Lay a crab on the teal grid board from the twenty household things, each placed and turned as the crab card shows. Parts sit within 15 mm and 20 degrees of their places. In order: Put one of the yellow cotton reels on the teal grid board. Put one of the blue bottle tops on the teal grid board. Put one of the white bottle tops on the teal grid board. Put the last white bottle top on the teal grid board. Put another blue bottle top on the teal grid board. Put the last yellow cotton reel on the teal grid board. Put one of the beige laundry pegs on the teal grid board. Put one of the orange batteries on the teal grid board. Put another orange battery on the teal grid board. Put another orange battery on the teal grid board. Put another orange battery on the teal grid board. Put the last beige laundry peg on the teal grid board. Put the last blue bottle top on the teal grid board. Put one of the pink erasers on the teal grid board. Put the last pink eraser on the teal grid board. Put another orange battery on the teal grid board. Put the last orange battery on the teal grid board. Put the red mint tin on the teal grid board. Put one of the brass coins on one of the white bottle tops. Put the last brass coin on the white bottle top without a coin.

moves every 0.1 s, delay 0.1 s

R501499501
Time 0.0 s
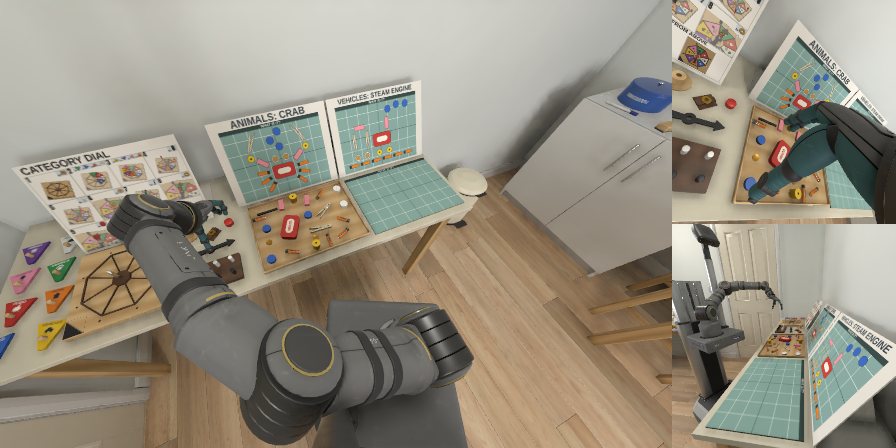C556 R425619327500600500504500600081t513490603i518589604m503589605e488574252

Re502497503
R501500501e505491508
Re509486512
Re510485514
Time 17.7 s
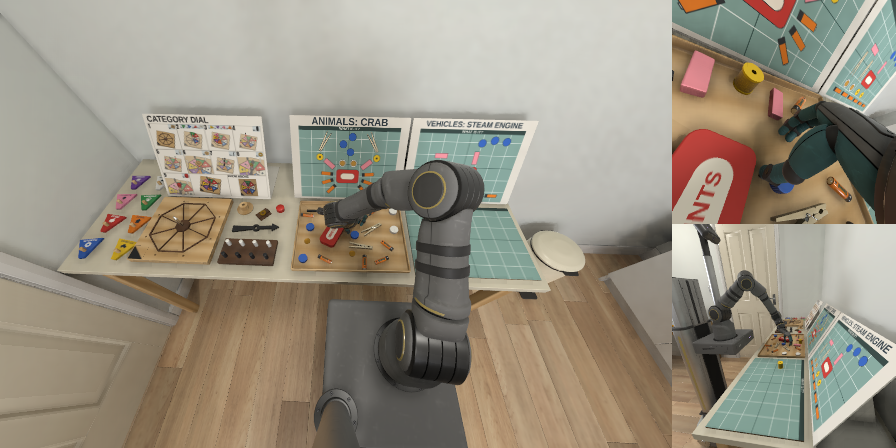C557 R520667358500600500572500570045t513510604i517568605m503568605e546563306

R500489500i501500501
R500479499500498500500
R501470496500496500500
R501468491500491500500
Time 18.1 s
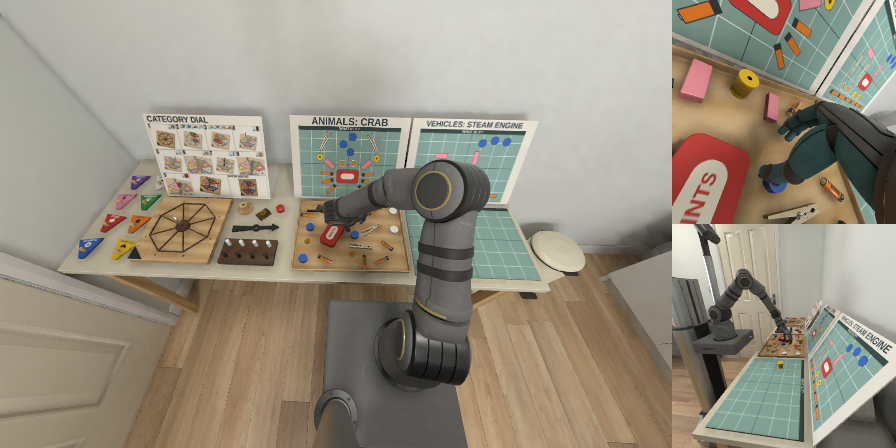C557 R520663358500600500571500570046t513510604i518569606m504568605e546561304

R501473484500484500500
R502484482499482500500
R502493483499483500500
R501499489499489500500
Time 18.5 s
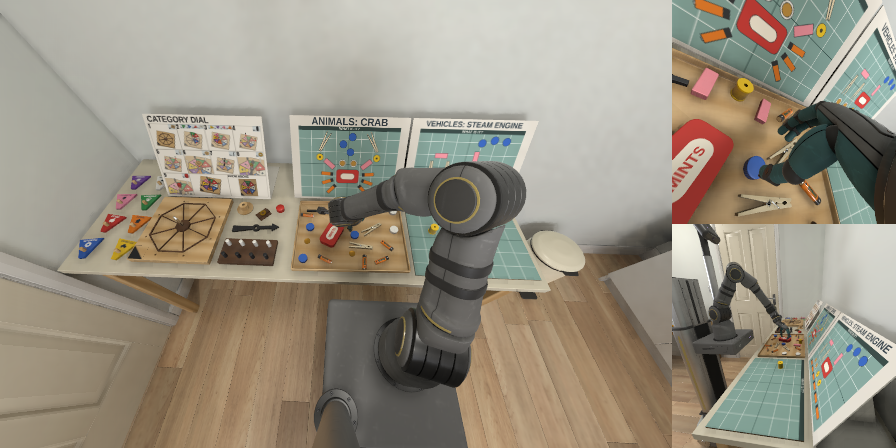C557 R520654353500600500558500582046t513510604i518568606m504568605e548552294

hold
hold
hold
R501510500t500503500i500497500m500497500
R501520500t500504500m500499500
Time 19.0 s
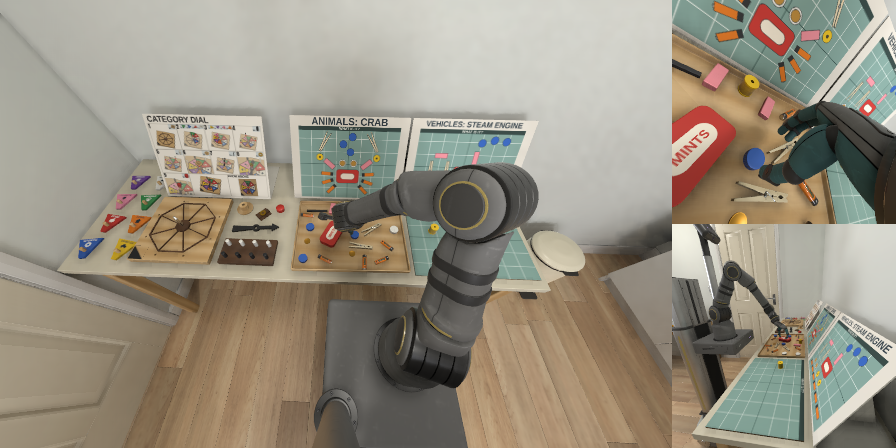C557 R520654351500600500551500586046t513510604i518568606m504568605e548549291

R500529500t500502500i500498500m500498500e503517525
R500529500t500503500i500497500
R500523500t500508499i499494499m500497500
R501516500t499500500i500499500m500499500
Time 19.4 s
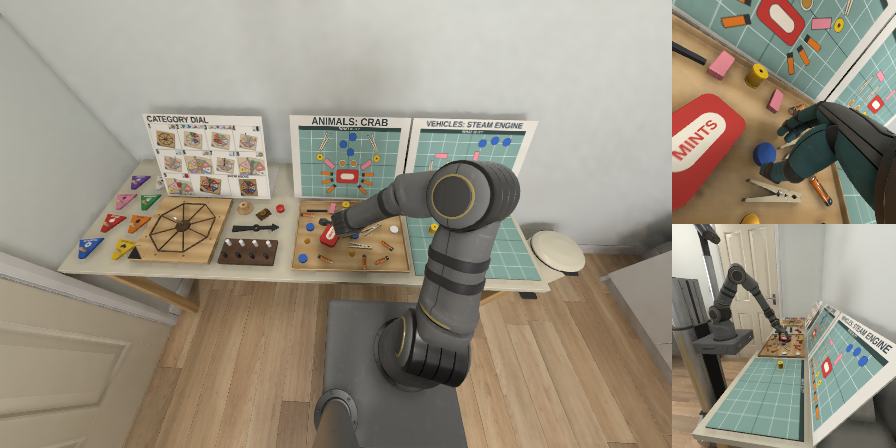C557 R520663350500600499552500586040t513513604i518566606m504566605e548554298

R501508500t500499500
Ri500503500
Rt500498500
hold
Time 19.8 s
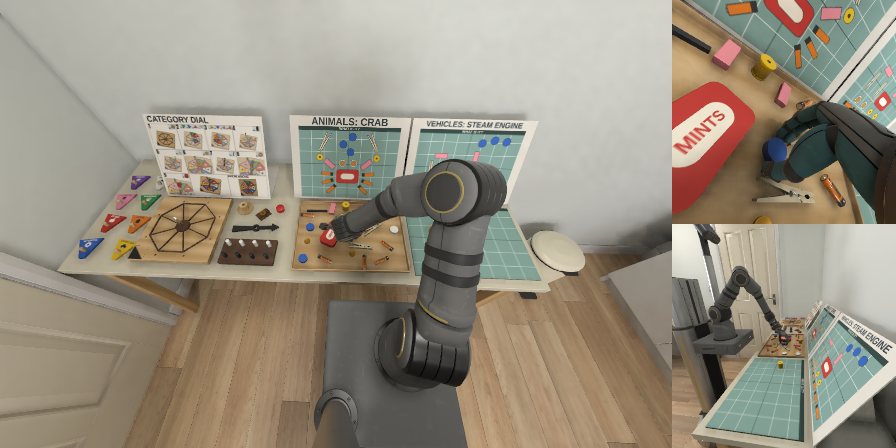C557 R520667350500600500552500586039t513514604i518565605m504565605e548557301

hold
Rt500503500i500497500m500497500
Rt500505500i500495500m500495500
hold
Rt500504500i500495500m500495500
Rt500504500i500495500m500495500
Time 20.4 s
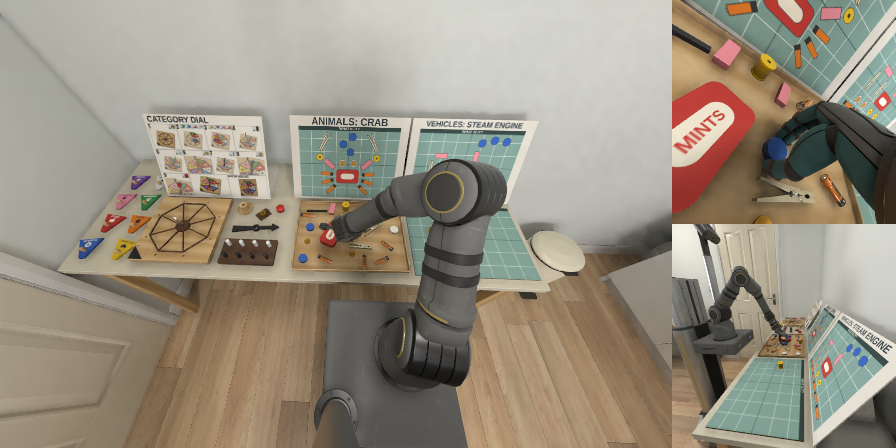C557 R520667350500600500552500586030t513518604i518561605m504561605e548557301

Rt500504500m500495500
Rt500499500i500501500m500495500
Rt500501500i500499500m499500500
R501499500t500506499i500496499m500499499
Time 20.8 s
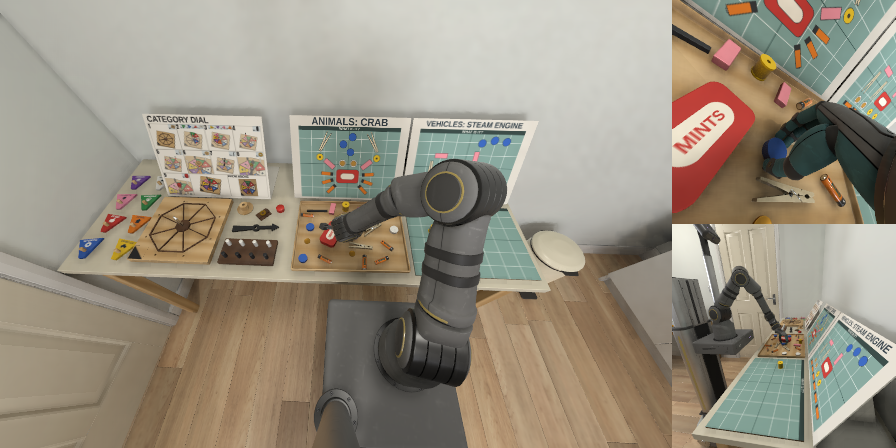C557 R520667350500600500552500586027t513518605i518559605m504556606e548557301

R501491501t501513497i500492498m500498498
R505482501t501511498m500498499
R516472503500501500500m500497500
R531469505500502500500m500497500
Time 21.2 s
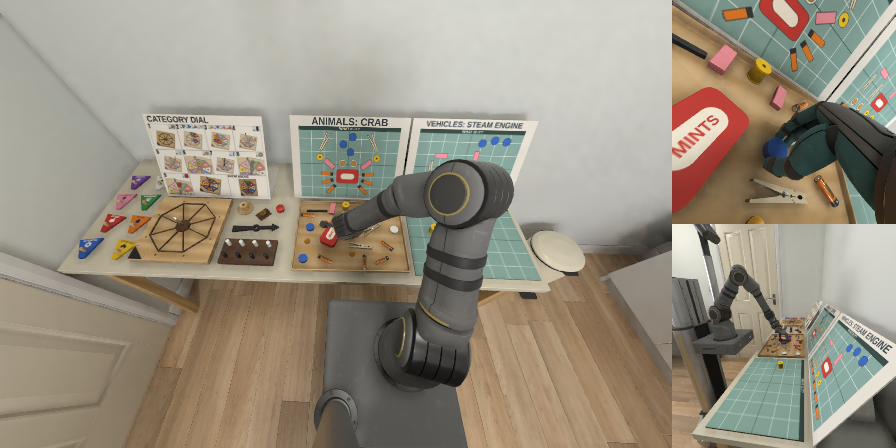C557 R521663351500600500552500586024t513520604i518557605m503557605e549555299

R548475509500504500500t500510498m500496499
R559485511500505500500
R565494512500505500500t501512497i499492498
R568498512500505500500t501513497i499491498
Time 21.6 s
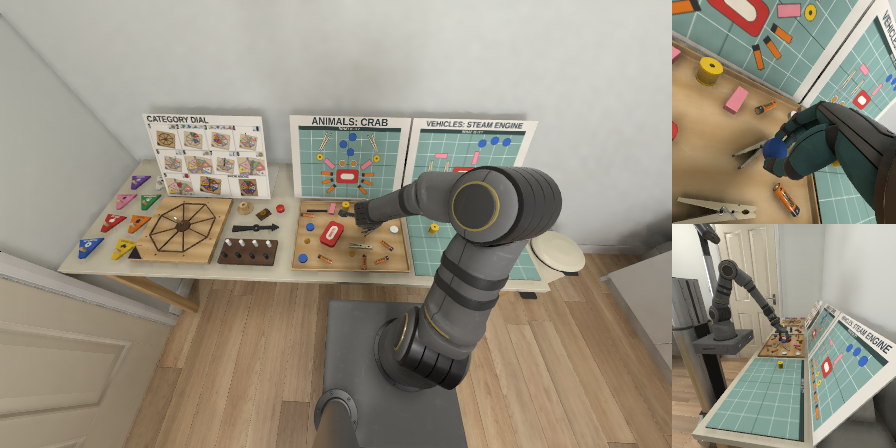C557 R537655354500600500556500583024t513520604i518557605m503556605e552549288

R568499512500505500500t501514497m500496499e519501494
R568499512500506500500e521503497
R568500512500506500500
R567500512500506499500
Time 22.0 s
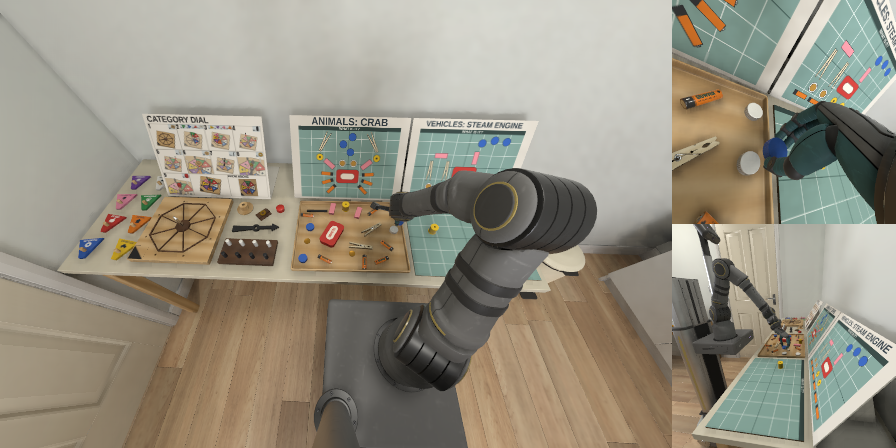C557 R561655358499600500561501579024t513521604i518557605m503557605e558548285

R567500512500505499500
R567500513501505499500
R568500513501505500500
R568500512501506500500
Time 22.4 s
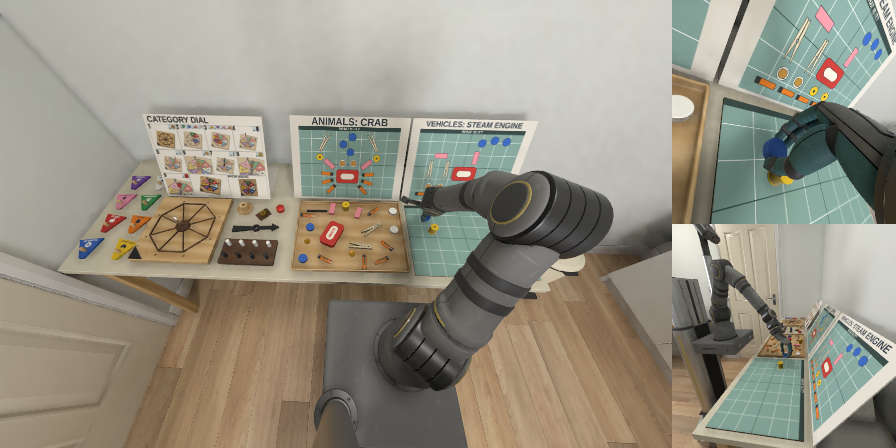C557 R585655362500600500566500575024t513521604i518557605m503557605e565551286

R566503512500506500500e529519505
R562508511500505500500e530522506
R549515509500504500500e526523508
R533519506e518520510
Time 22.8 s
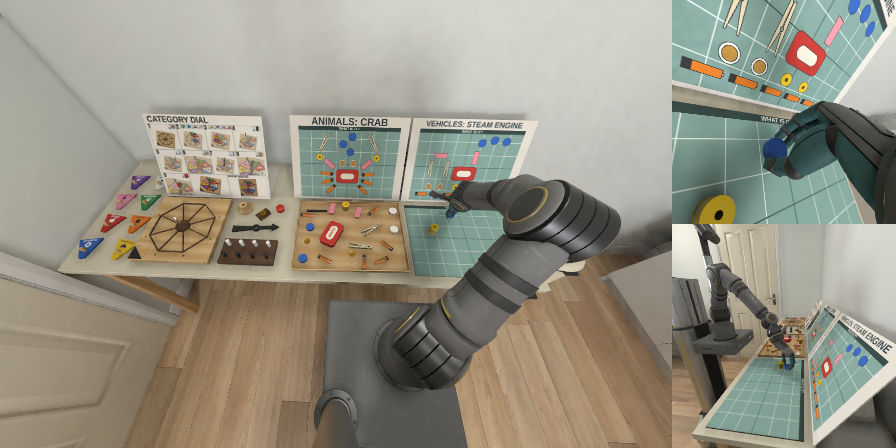C557 R608657366499600499571501571024t513521604i518557605m503557605e575557288

R516515503
R506507502
hold
hold
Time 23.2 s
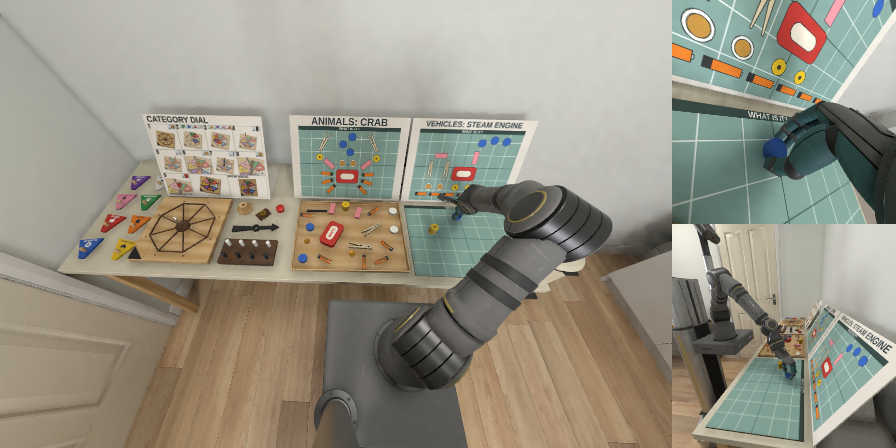C557 R614662367500600500572501570024t513521604i518557605m503557605e580563291

Rt501513497m501495498
hold
hold
R499499500
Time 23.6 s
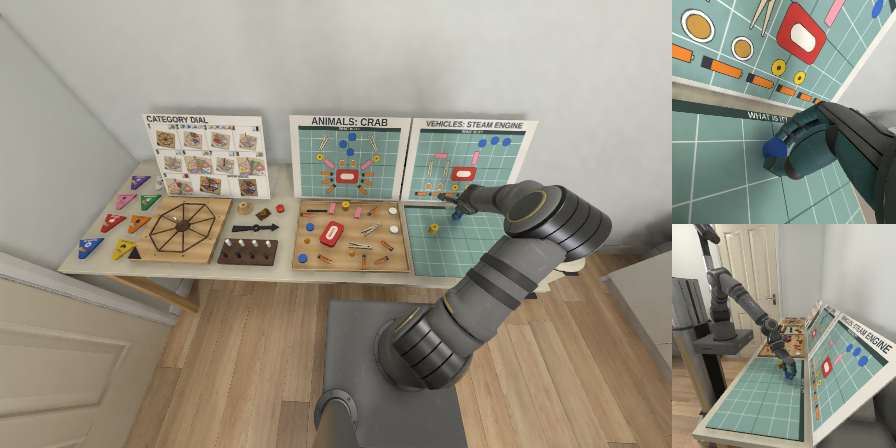C557 R614662367500600500572500570024t513521605i518557605m503556605e580563291

hold
hold
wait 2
R501507501
R501513501
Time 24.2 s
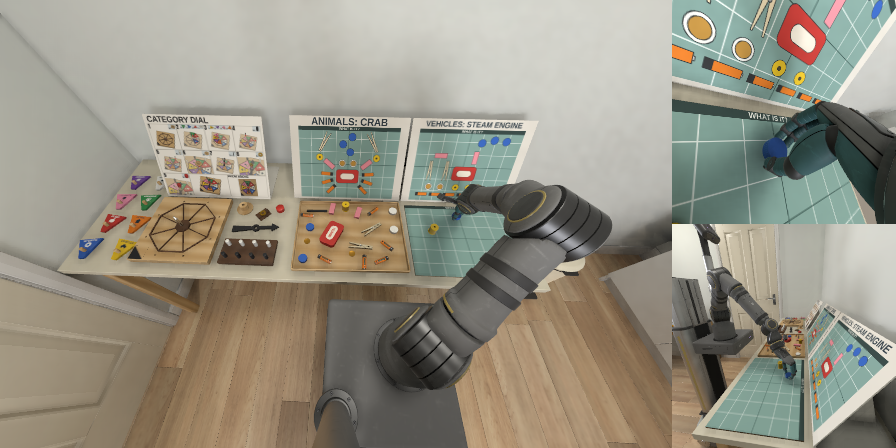C557 R614661367500600500572500570024t513520605i518557605m504556605e580563291

R501515501
R500511500
R500506500
hold
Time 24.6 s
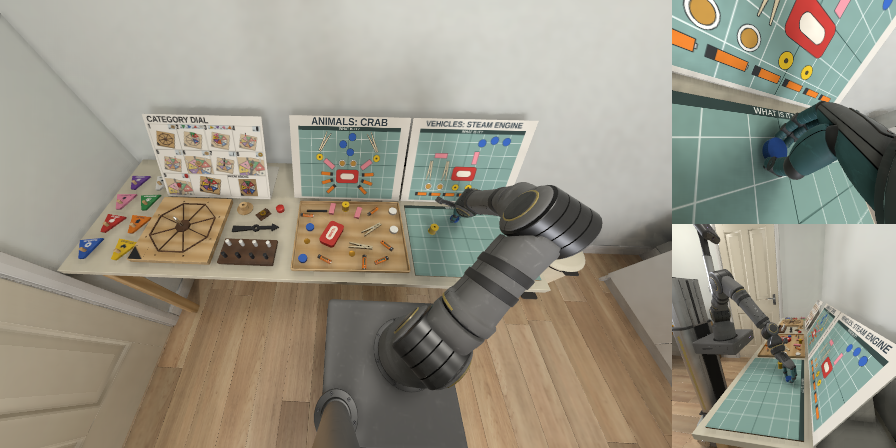C557 R614666367500600500572500570024t513520605i518557605m504556605e580565293

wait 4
R501500500
hold
hold
hold
R500501500t500510498i500493499m500497499
Rt500503500i500498500m500499500
Rt500499500i500501500m500501500
R500500500t500499500i500501500m500501500
R500499500t500498500i500502500m500502500
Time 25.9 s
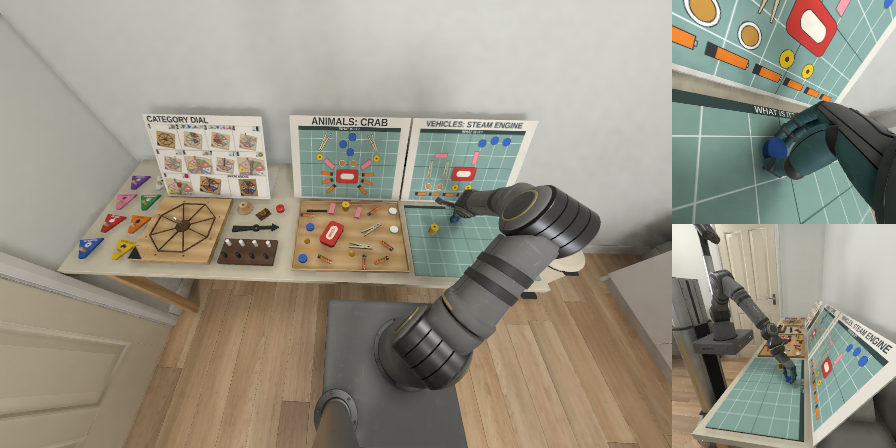C557 R614666367500600500572500570026t512519605i518558606m503557605e580565293

R500497500t500498500i500503500m500503500
R500490500t500495500i500506500m500506500
R498482500m500506500
R491472502500497500500m500505500
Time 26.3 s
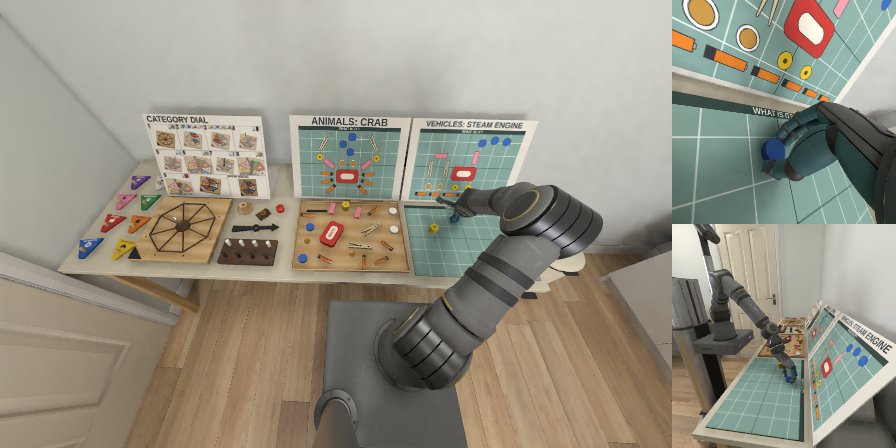C557 R614665367500600500572500570034t512516605i518563606m503561605e580565293

R481465504500492500500
R467467505500486500500
R455474506500482500500
R447485507500480500500e489487491
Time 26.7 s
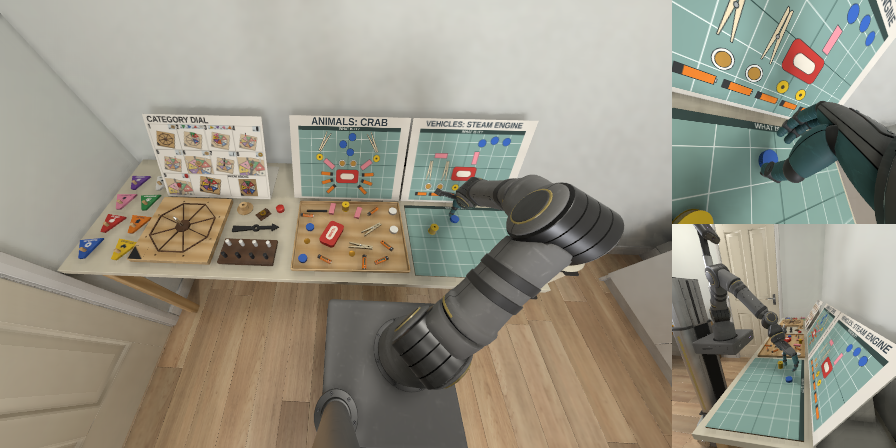C557 R607653368500600500564500577039t512514605i518565606m503565605e577558288

R445493508500479500500
R445499508500478500500
R445500509500478501500
R445501508500478501500
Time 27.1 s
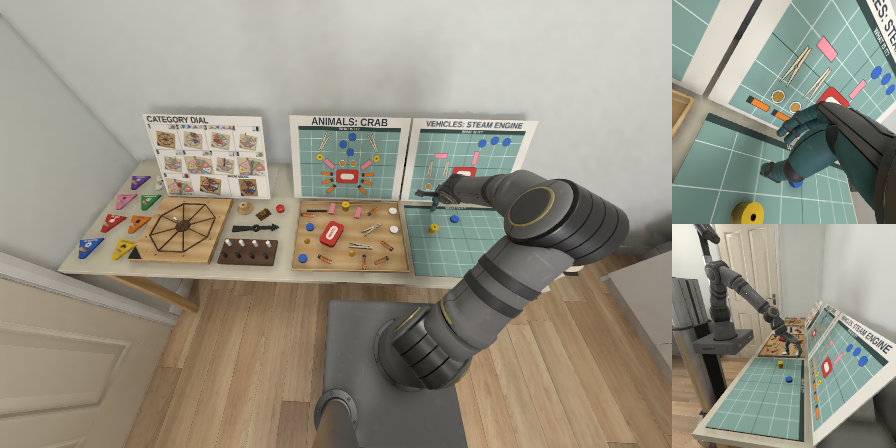C557 R587651371501600500542499591039t512513605i518565606m503565605e573554286

R445500508500479501500
R446502507500479500500e499503505
R449504507500480500500e501505507
R458507506500483500500e502507509
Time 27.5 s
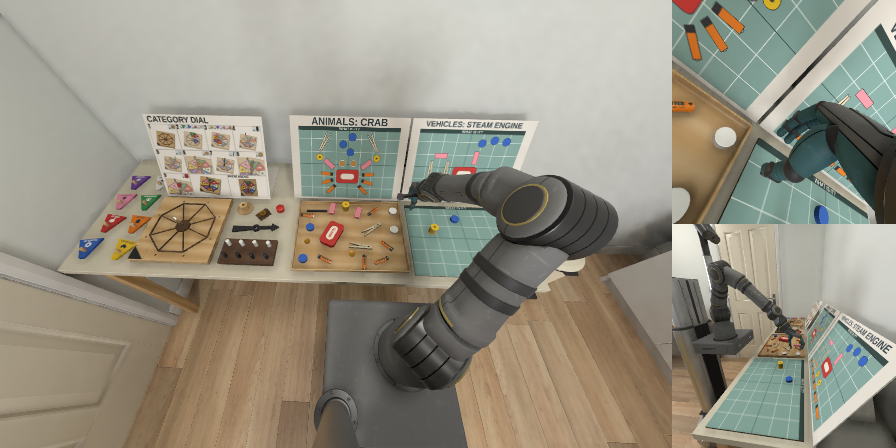C557 R568651374500600500517500599039t512513605i518565606m503565605e570554287

R468509505500487501500e499506510
R482507503
hold
R499501500500499500500
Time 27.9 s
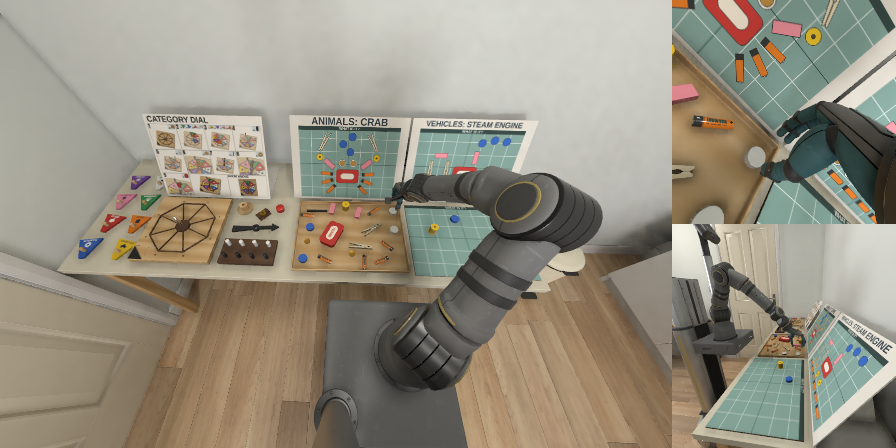C557 R557654376500600500502500600039t512513605i518565606m503565605e570556290

R500500500
hold
hold
R501510500
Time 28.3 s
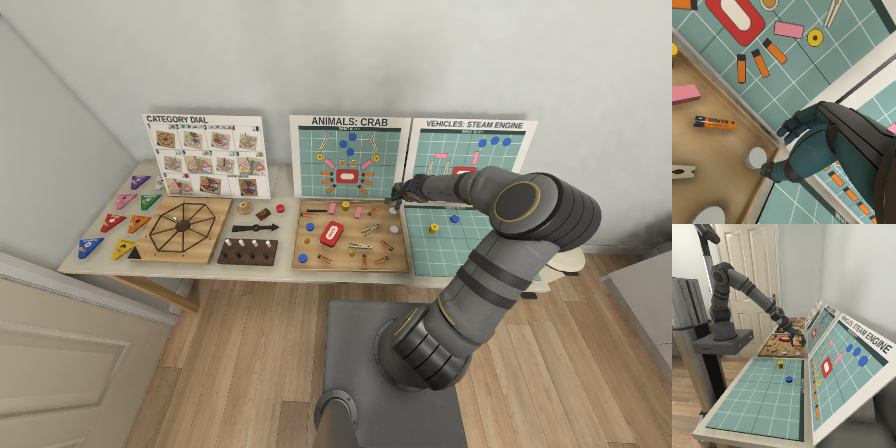C557 R557654376500600500502500600039t512513605i518565606m503565605e570556291

R501521500
R500530500
R500530500
R500524500
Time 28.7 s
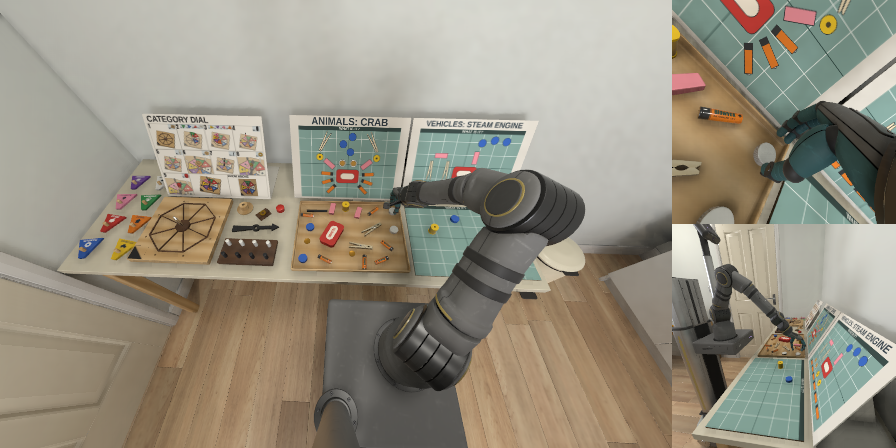C557 R557661376500600500502500600039t512513605i518565606m503565605e569558294

R500516501
R500508501
hold
hold
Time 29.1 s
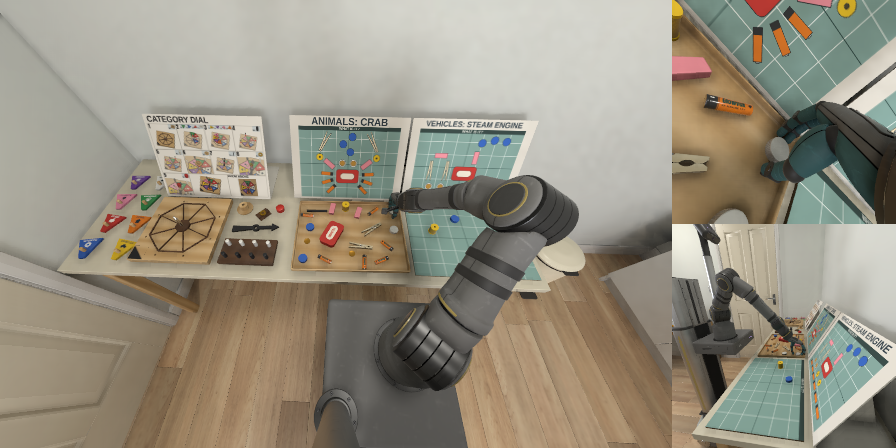C557 R557667376500600500502500600039t512513605i518565606m503565605e574564297

hold
Rt500505500i500496500m500497500
Rt500507500i500494500m500495500
Ri500494500m500495500
R500500500t500506500i500494500m500495500
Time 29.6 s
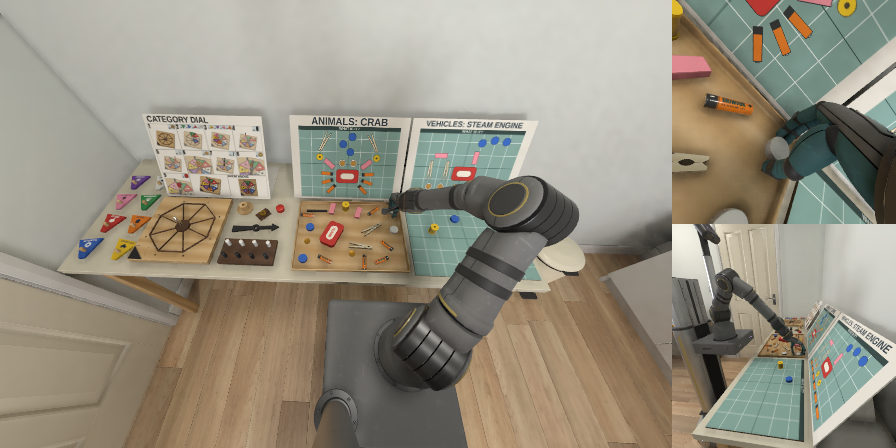C557 R557667376500600500502500600031t512518605i518561606m503562605e575564297

Rt500505500i500493500m500495500
Rt500501500i500495500m500495500
Rt501505499i499496499m500499500
Rt501512497i499494498m500498499
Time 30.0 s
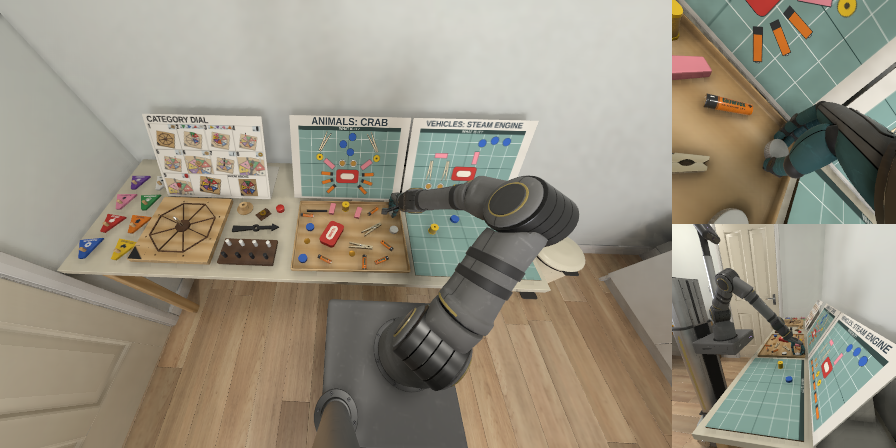C557 R557667376500600500502500600026t512519605i518556606m503558606e575564297

Rt502517495i499492497m500498498
Rm500497498
R500498500t501516496i500489497m500494498
R501492500t501514496
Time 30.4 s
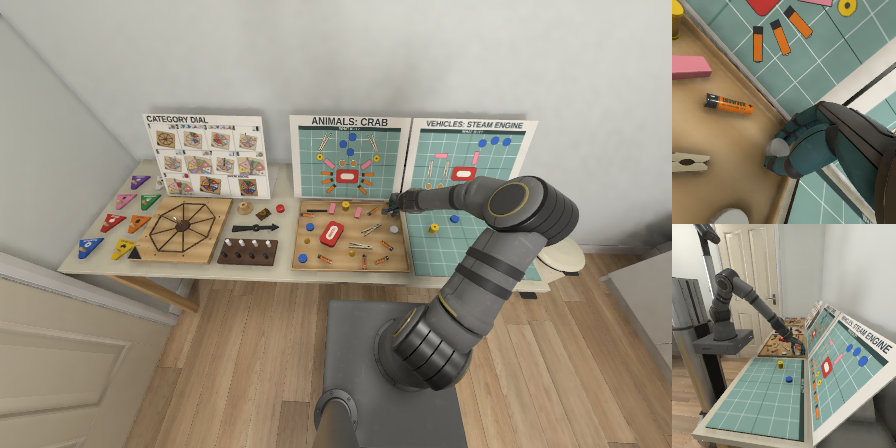C557 R557667376500600500502500600024t513522604i518557606m503559605e575564297

R503484499
R510476495
R520472490e482475482
R533475484e501482474
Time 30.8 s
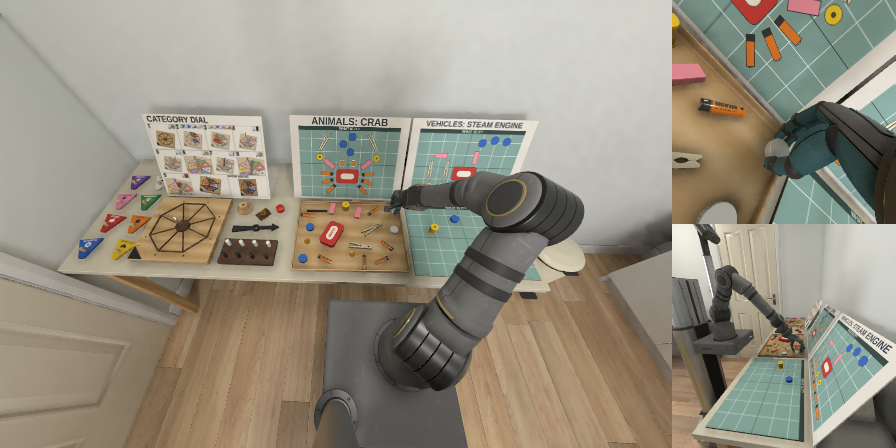C557 R559661375500600500502500600023t513521604i518556606m503558605e571560295

R545482479e526494467
R553490475e544505461
R555496473e550513458
R556498473e549519456
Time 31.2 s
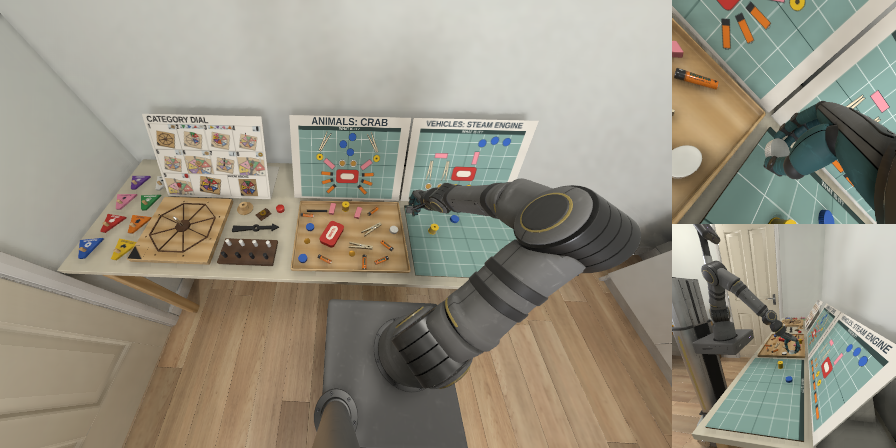C557 R575655367500600500502500600023t513521604i518556606m503558605e576556284

R555500473e545525454
R556500473e541529453
R556501473e535532454
R555504474e529533458
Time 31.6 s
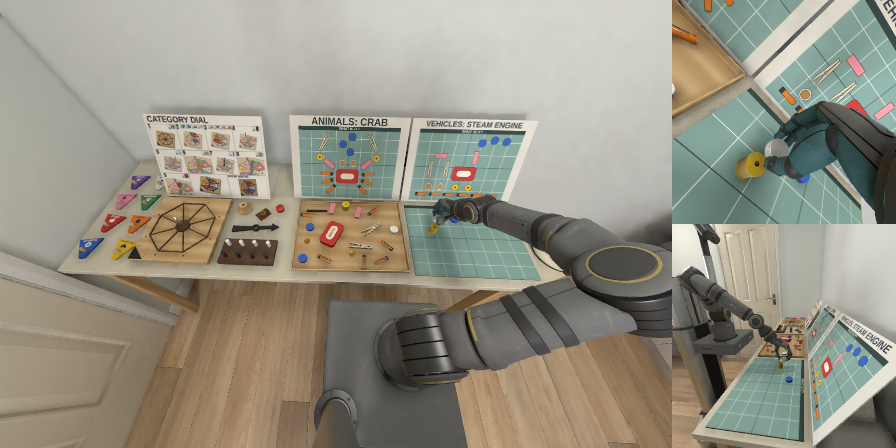C557 R594655358500600500502500600023t513521604i518556606m503558605e592563268

R551510476e523533465
R539516481e517529477
R527519487e511522488
R513515494e506512496
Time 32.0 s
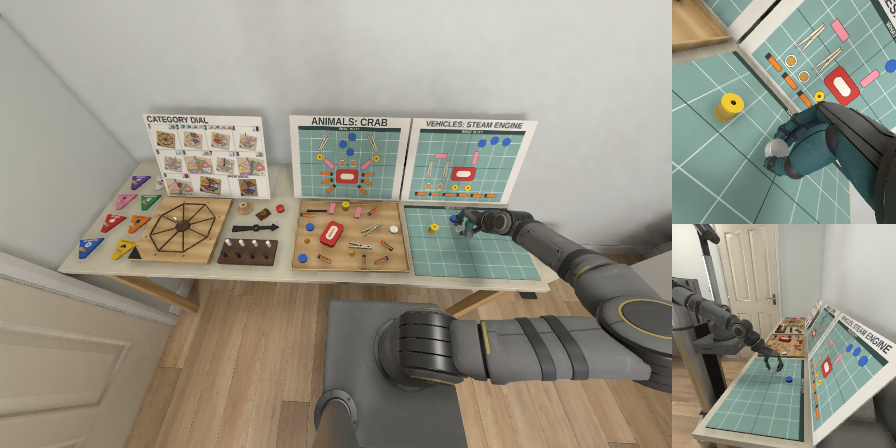C557 R611659350500600500502500600023t513521604i518556606m503558605e601575255

Re502505500
hold
hold
hold
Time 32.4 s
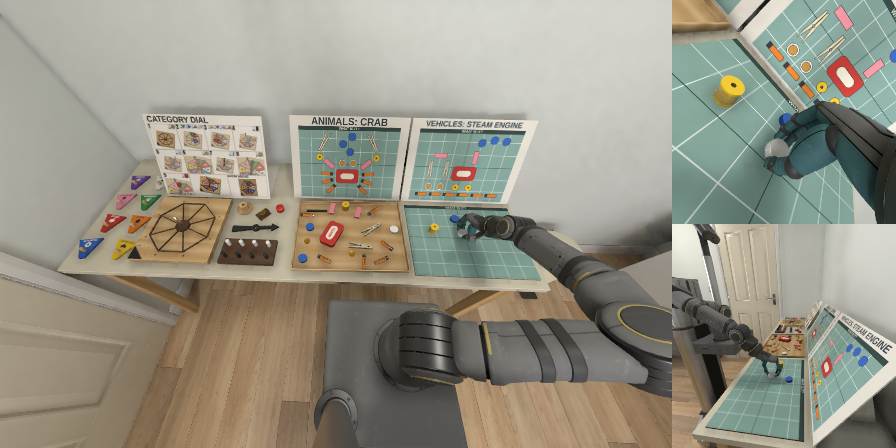C557 R613661348500600500502500600023t513521604i518556606m503558605e603578254

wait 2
R501507500
R501513500
R501515500
R500511500
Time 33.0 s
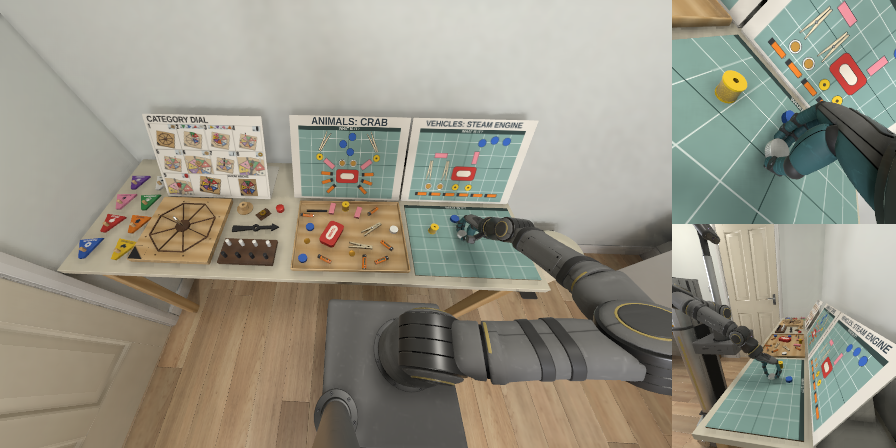C557 R613664348500600500502500600023t513521604i518556606m503558605e603579255

R500506500
hold
hold
hold
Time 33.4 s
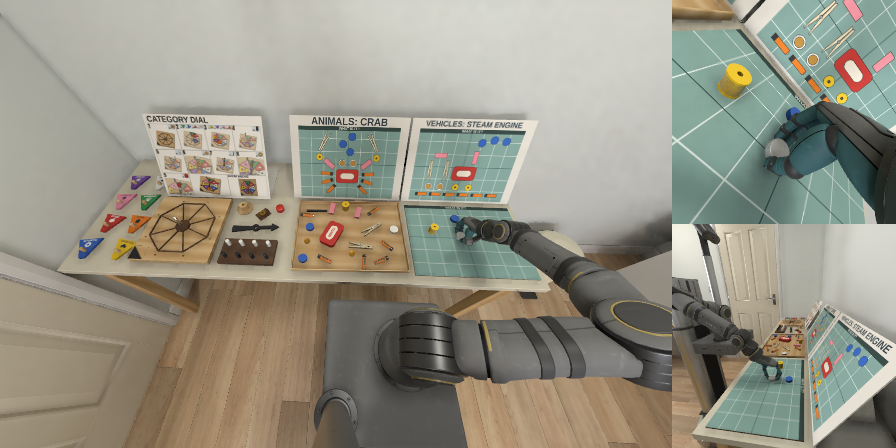C557 R613666348500600500502500600023t513521604i518556606m503558605e604580256

Rt500508499i499495499m501497500
Rt500499500i500499500m500499500
Ri500501500m500501500
Rt500499500i500502500m500502500
R500499500t500499500i500503500m500503500
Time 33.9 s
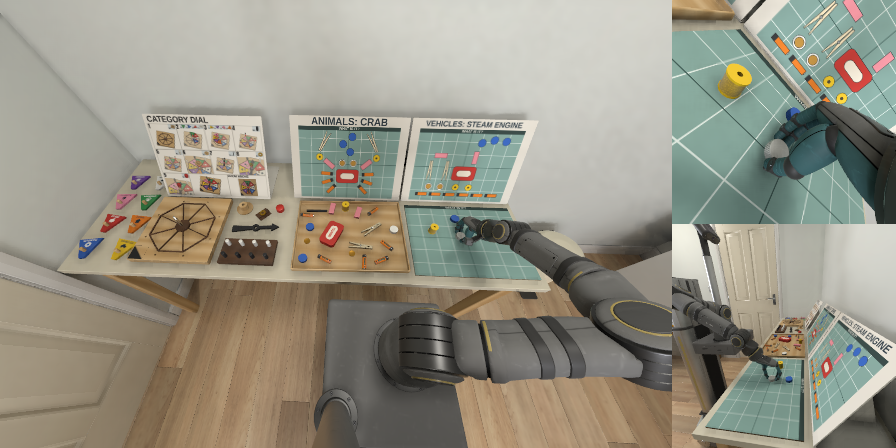C557 R613666348500600500502500600027t512519605i518557606m503559605e604580256

R500497500t500498500i500503500m500503500
R499489501t500494500i500507500m500506500
R497480501t500495500m500504500
R488469502500499500500
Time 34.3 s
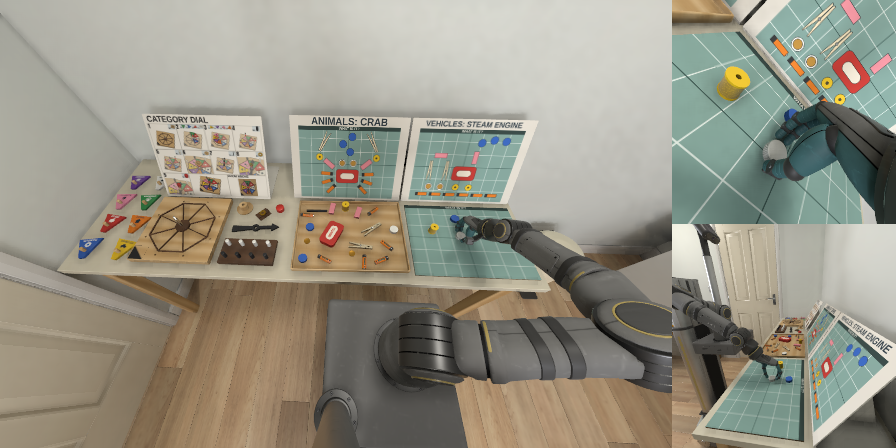C557 R613664348500600500502500600035t512516605i518563606m503564605e603579255

R477463503500497500500e490480493
R460467505500495500500e487477498
R446477507500493500500i499500500e485475505
R437488508499492500500e483474515
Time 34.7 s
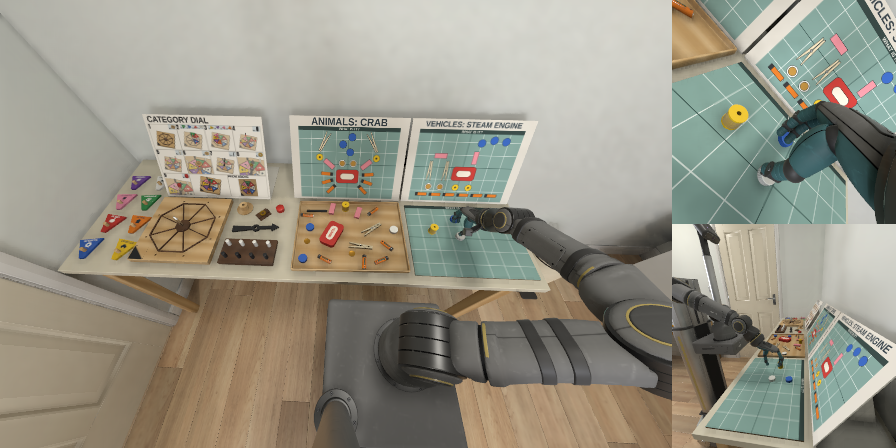C557 R604653349500600500498500600039t512514605i518565606m503565605e600573253

R433495509499491500500
R433499509500491501500
R432500509500491501500
R434501508500491501500
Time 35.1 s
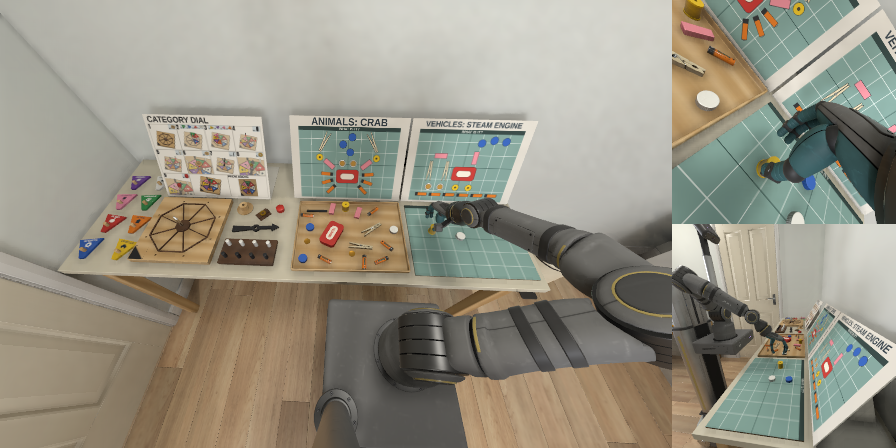C557 R580651353500600500487500599039t512513605i518565606m503565605e593563260

R437503508500492500500
R448507507500493500500
R461509505500495500500
R478507503
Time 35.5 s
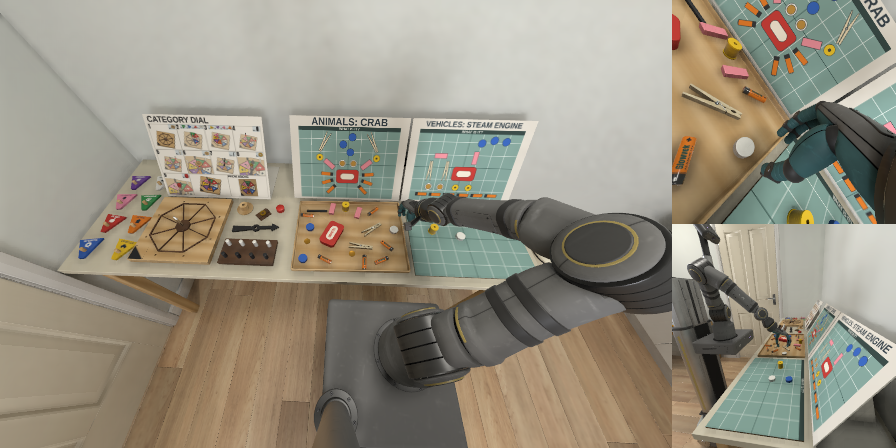C557 R559652355501600500478500598039t512513605i517565606m503565605e580553272

hold
hold
R500500500
hold
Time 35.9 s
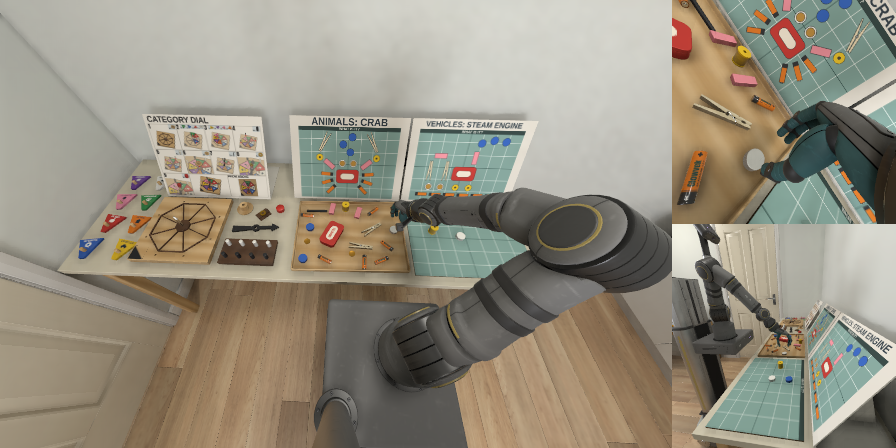C557 R555654356500600500477500597039t512513605i517565606m503565605e574551277

hold
R500512500500499500500
R500522499
R500529500
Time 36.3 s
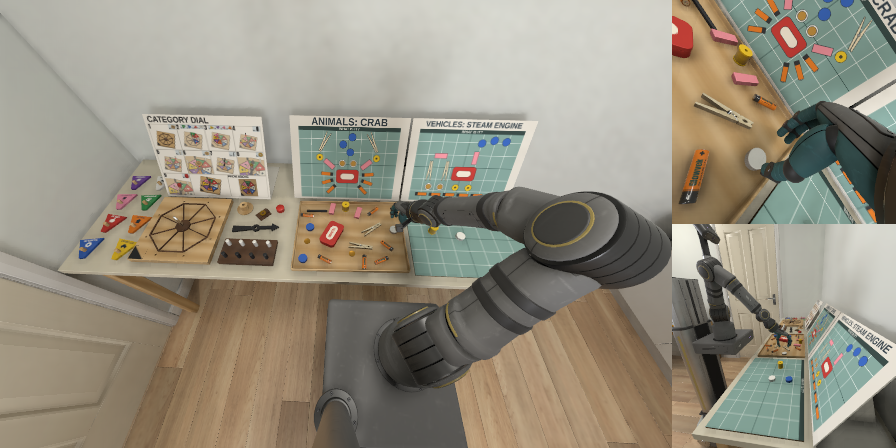C557 R555656356500600500476500597039t512513605i517565606m503565605e573551278

R501528501
R502523501500500500500
R501517501
R501509500
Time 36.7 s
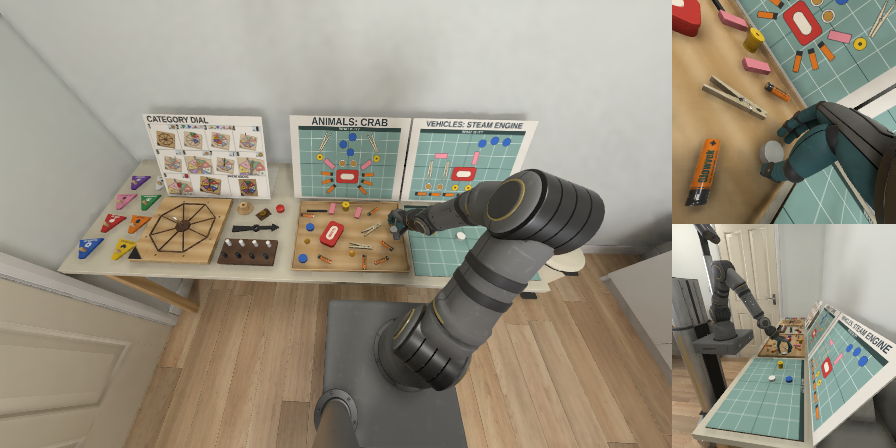C557 R555665355500600500475500597039t512513605i517565606m503565605e565552288

hold
hold
hold
Rt500503500i500496500m501497500
Rt500506500i500494500m501495500
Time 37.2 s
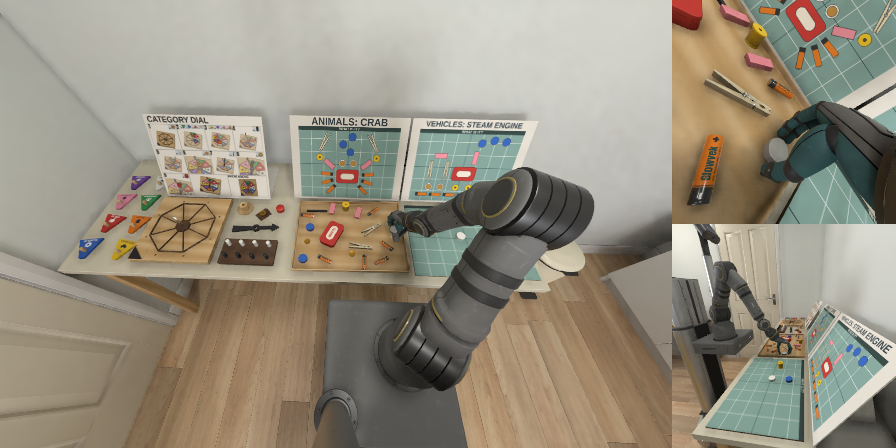C557 R555667355500600500475500597039t512513605i517565606m503565605e565553290

Ri500493500m500495500
Rt500505500i500493500m500495500
Rt500505500i500493500m500495500
Rt500502500i500497500m500494500
